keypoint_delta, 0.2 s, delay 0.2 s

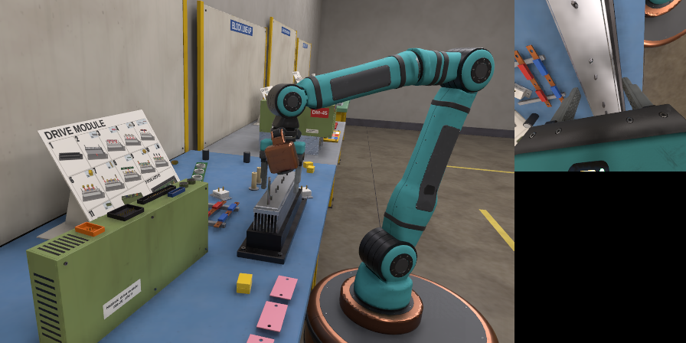R 73 318 946, -2 100 -6, 97 0 -25, 76. Camera 433, 1 28 96, 100 -4 0

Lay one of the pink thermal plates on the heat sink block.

R499405453513499497487499504
